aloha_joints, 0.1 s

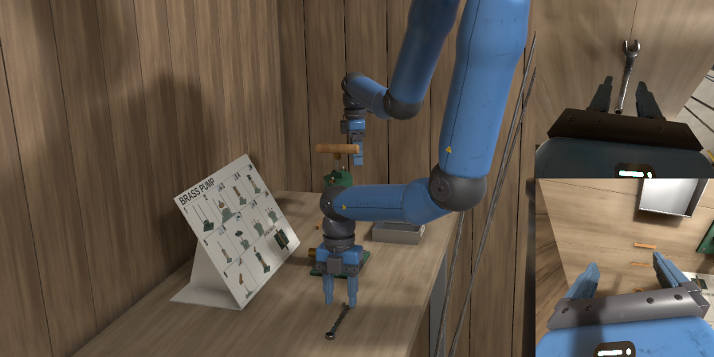R joints 72 26 71 0 -97 -72, 242 -703 981, 0 0 -100, 0 100 0, 94. L joints -49 5 73 0 -78 120, 324 -62 826, 0 0 -100, -95 32 0, 43. Torso joints 845. Base. Camera 366 1294 1497, 7 -96 -27, -100 -6 -6
[-0.851, 0.083, 1.281, -0.002, -1.368, 2.096, 0.45, 1.250, 0.460, 1.238, 0.000, -1.699, -1.250, 1.00, 0.845, 0.000, 0.000, 0.000]

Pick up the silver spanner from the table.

[-0.853, 0.106, 1.183, -0.002, -1.291, 2.088, 0.45, 1.250, 0.460, 1.238, 0.000, -1.699, -1.250, 1.00, 0.845, 0.000, 0.000, 0.000]
